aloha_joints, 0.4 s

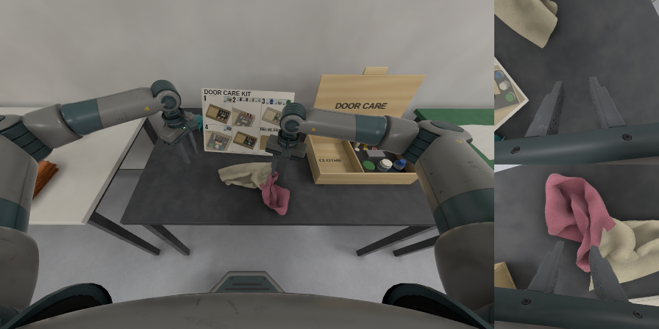R joints 73 34 -86 110 -102 90 -82, 535 -129 104, -5 1 -100, 38 92 -1, 40. L joints 78 44 -84 105 -98 89 -57, 589 226 147, -1 -2 -100, -88 47 0, 39. Torso joints 763. Base. Head 0 52. Camera 132 0 681, 61 0 -79, 0 -100 0
[1.360, 0.760, -1.463, 1.835, -1.711, 1.557, -0.991, 0.31, 1.281, 0.591, -1.498, 1.919, -1.777, 1.566, -1.429, 0.31, 0.763, 0.000, 0.000, 0.000, 0.000, 0.906]

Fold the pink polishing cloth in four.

[1.316, 0.691, -1.452, 1.794, -1.740, 1.526, -0.691, 0.30, 1.249, 0.569, -1.466, 1.829, -1.796, 1.546, -1.161, 0.31, 0.763, 0.000, 0.000, 0.000, 0.000, 0.906]
